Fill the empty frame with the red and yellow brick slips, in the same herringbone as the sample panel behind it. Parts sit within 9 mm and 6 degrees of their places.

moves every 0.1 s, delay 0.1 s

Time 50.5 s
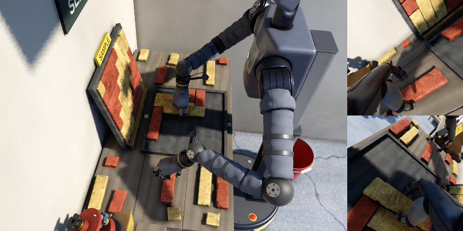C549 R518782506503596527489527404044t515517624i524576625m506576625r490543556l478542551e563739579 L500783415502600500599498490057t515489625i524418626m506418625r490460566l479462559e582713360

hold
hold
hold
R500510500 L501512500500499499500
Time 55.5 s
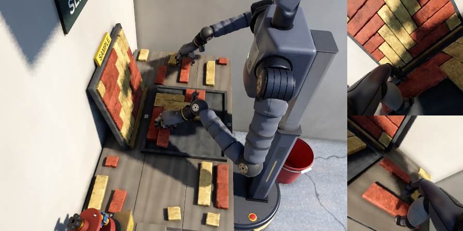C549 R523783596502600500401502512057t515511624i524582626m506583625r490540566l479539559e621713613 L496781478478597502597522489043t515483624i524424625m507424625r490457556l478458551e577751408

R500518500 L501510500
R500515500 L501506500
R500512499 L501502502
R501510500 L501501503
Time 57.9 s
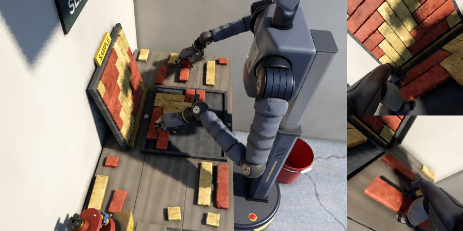C549 R522789596502600500401502512044t515518624i524577625m506577625r490540563l479539556e621717611 L498783474479598502597521489056t515490624i524418625m507418626r490458559l478459554e580750405

R519487457500499504500r500500497l500500498 L528500456499500495500r500500502l500500502e520478456
R522495448501500505500 L528500456500500495500r500500502
R523499445501500506500r500501497l500501498 L528500457500500495500
R523499445500500506500 L528500457499500495500r500500502l500500502
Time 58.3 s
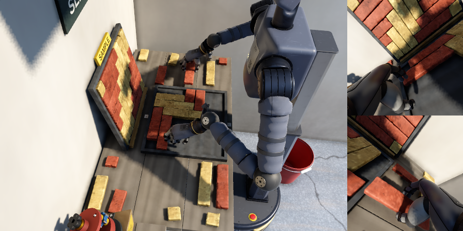C549 R530783579497600501401497511044t515518624i524576625m506577625r491540559l479540554e630721604 L510783456485599502598515489055t515488624i524418625m506418626r490459564l478460557e589741386

R524499445500500505500 L527500457499501495500
R524499445501500505500r499501498l500501498 L527500457499501495500r500501501e512452458
R524499445501500505500 L527500457499500495500r500501501l501501501e508447461
R523499445500499505500 L528500457499500496500e505442465
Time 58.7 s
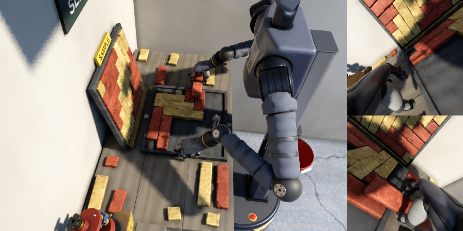C549 R540783555488599502401488512044t515518624i524576625m506576625r490541557l479541552e644731583 L522783438493600501599507488055t515488624i524418625m506418626r490459565l478460559e596723368

R523498445500499506500 L528500456499500496500
R523497447501500506500 L527500458499500495500e487434473
R520496455501500504500e522488457 L522500465499500496500e475440480
R514497467500499503500e511492482 L516501475499500497500e473454488
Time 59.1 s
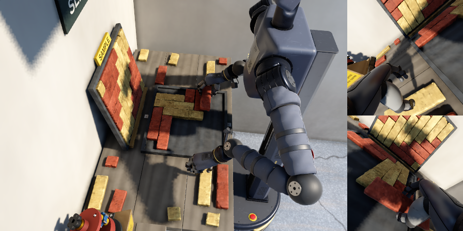C549 R548782535481598502402481511044t515518624i524576625m506576625r490542556l478541551e657730558 L533782421498600500599502488055t515488624i524418625m506418626r490460566l479461560e595696354

R506498483500499502500e504496497 L509501488500500498500e483476495
Le495493499
L501499500
hold
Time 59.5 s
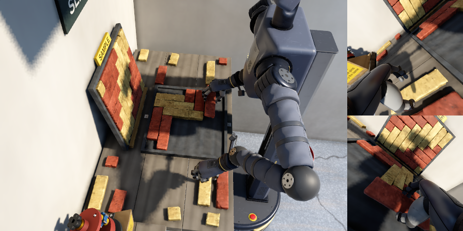C549 R553781523477597503403477511044t516518624i524576625m506576625r490542556l478541551e660727553 L539783413502600500599498487055t515488624i524418625m506418626r490460566l479461560e588684351

hold
hold
hold
R501511501 L500513499t500501500i500499500m500499500
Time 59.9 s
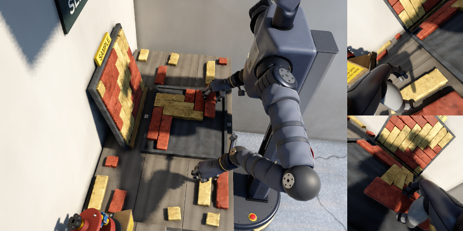C549 R553781523477597503403477511044t516518624i524576625m506576625r490542556l478541551e660728553 L539783412502600500599498487055t515488624i524418625m506418626r490460566l479461560e588684351

R501520501e495504504 L501525499
R501518500e493506509 L500524500
R500510500e494504510 L500517501500501499500
R498505502t503541485r500501500e496503506 L500510501
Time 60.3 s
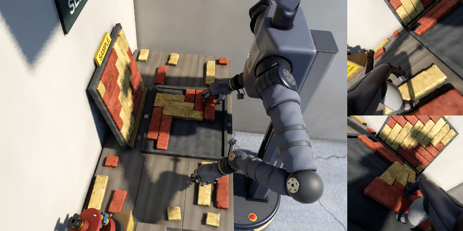C549 R553788523477597503403477511044t516518624i524576625m506576625r490542556l478541551e658729555 L539790412502600500599498488056t515489624i524418625m506418626r490460566l479461560e594692353

R497502502e496503503 L500505500
R498500501
hold
L500500500
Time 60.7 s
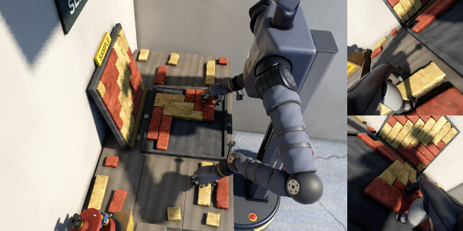C549 R552789524477597503403477511044t515518624i524576625m506576625r490543556l478541551e657730556 L539793412503600500599497487056t515489624i524418625m506417626r490460566l479461560e595695354

hold
R500500500t502532491i498483497m500485496 Lt500496500i500504500m500505500
Rt500511498i499494499m500495499 Lt500488500i500512500m500512500
R500499500t500499500i500501500m500501500 Li500512500m500512500
R500498500t500498500i500502500m500502500 Lt500497500i499501500m500502499
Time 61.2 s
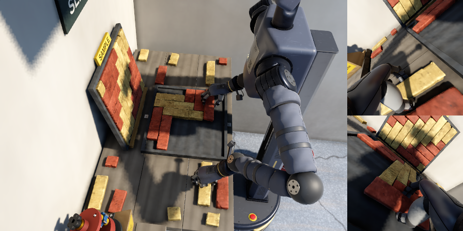C549 R552789524477597503403477511044t515517624i524577626m506577625r490543556l478541551e657730556 L539793412503600500599497487048t515485625i524422625m506422626r490460566l479461560e595695354

R500495500t500498500i500503500m500503500 Lt501482497i498506499m500507497r500499498l500500498
R500488500t500497500i500504500m500504500 Lt503466490i498514496m500514494r500500497
R499483502t500493500i500505500m500505500r500500503l500500503 L500498500t504460486i498519495m499519493l501500497
R490485510499500499500t500496500i500503500m500503500r500499504l500499503 L500487500r500500497
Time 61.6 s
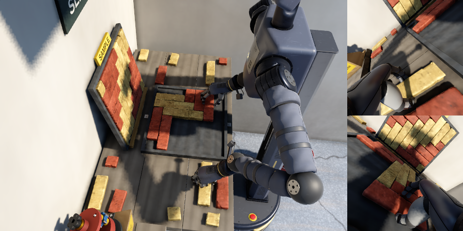C549 R552787524477597503403477511050t515514625i524580626m506580625r490543556l478541551e657730557 L539793412503600500599497487045t515483625i523423625m506423625r490460565l479461558e595695354

R479492520498500498500r500498507l501498506 L499475503500501501500t504460486i498523495m499523493r500500497l501499497e478473492
R467498532496500497500t500501500l500499504 L498473517501508501500r500500497e471475493
R460500539496500496500r500501504l500500503 L496478532502517502500r500500497l500500498
R458500541496500495500r500500502l500500502 L495488545503525502500r500500497l500500498
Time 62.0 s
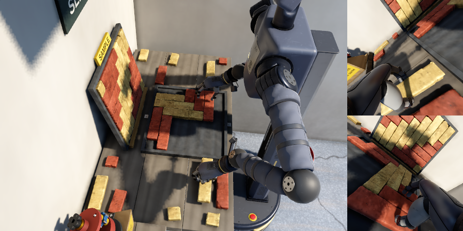C549 R544783531480598500403480511057t515510624i524582626m506582625r490541562l479540556e649734566 L539786415502600501598499482043t515482624i523423625m506424625r490460561l479460555e588687351

R459500540496500495500r500500502e453507545 L494495554504531503500
R460499539496500496500 L493498558505533504500
R459499538496500496500l500500501 L493499559506532504500m499521492r500499498l500499498e489542514
R459500539496500496500r500499501 L492499559506533504500e485544519
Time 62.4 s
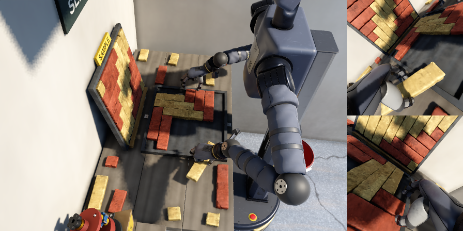C549 R526783548486599494402487512057t515511625i524582626m506582625r490541565l478540558e629738585 L536783436499600505582504443043t515482624i524424625m506424626r490460559l479460553e586698354

R458500540495500496500 L492499560506534504500e477544523
R459500540495500496500 L493498560506533504500r499499499l500499499e463538526
R460500539496500496500l501499501 L493498559506532503500e452531528
R460500538496500496500 L492497559505533503500e445525533
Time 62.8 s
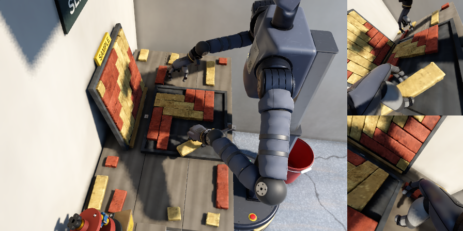C549 R510783563492599488401493512057t515511625i524582626m506582625r490540566l478540559e611735598 L533783459498599513551512415043t515482624i524424625m506424625r491459557l479459551e576717363

R459499538496500496500 L492496559505533504500r500498499
R464499534496500497500 L494496552505529503500
R473500527497500498500 L496496541504523502500
R486500515 L498496524503513501500
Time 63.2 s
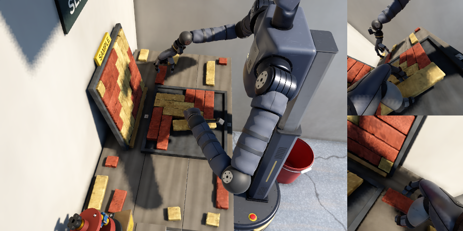C549 R491783581499598482401501512057t515511625i524582626m506582625r490540566l479539560e595730604 L530782486501598521501521402043t515482624i524424625m506424625r490457556l478458551e553726379

hold
L501499500501501500500
R501498498 L501499499t503459485i498521495m500521493
hold
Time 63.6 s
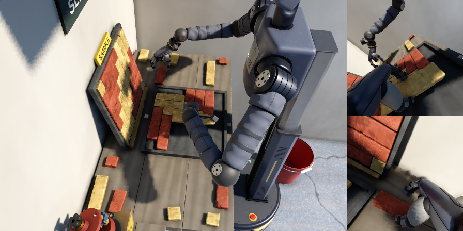C549 R488783585500598481401502512057t515511625i524582626m506582625r490540566l479539560e591730604 L529781492502597523489523403043t515482624i524424625m506424625r490457556l478458551e548728384

hold
hold
R501514500 L501510499
R501526500 L501520499
